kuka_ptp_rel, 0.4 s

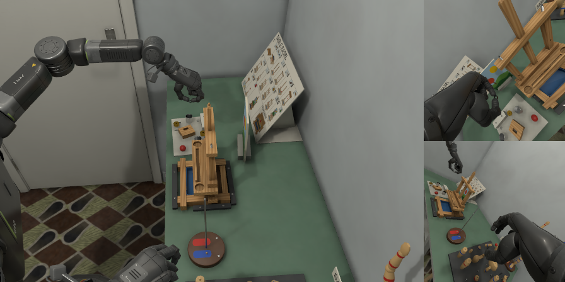R joints 147 104 -114 136 -90 58 -167, 372 -313 310, 38 18 -91, 82 38 42, 46, tips 15 16 124, 24 77 125, 6 77 125, -10 40 66, -21 39 59. L joints 113 39 -111 64 111 -51 -14, 660 257 251, 8 5 -100, -83 55 -3, 0, tips 18 -35 106, 19 -56 108, 7 -44 67, -10 -42 60, -22 -40 54. Torso joints 274. Base. Camera 337 -659 1021, 28 65 -71, 91 -40 0

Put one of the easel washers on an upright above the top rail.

R: PTP_REL {A1 -0.04, A2 -0.03, A3 -0.07, A4 -0.04, A5 -0.03, A6 -0.07, A7 -0.02}
R: GRIP(45.7)
L: PTP_REL {A1 0.56, A2 -10.71, A3 4.14, A4 -10.13, A5 1.69, A6 -6.73, A7 1.90}
L: GRIP(0.0)
